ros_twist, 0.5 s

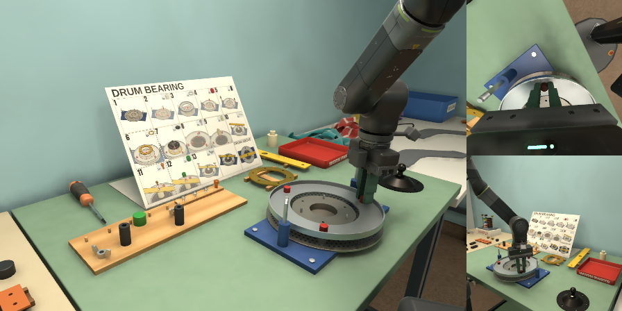R 206 -378 905, 0 0 -100, -50 87 0, 15. Base. Camera 320 348 1239, 24 -91 -34, -96 -27 2

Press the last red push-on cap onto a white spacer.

twist: {linear: {x: 0.001, y: 0.001, z: 0.003}, angular: {x: 0.01, y: 0.00, z: 0.00}}
gripper: {position: 0.030}
cmd_vel: {linear: {x: 0.000, y: 0.000}, angular: {z: 0.000}}
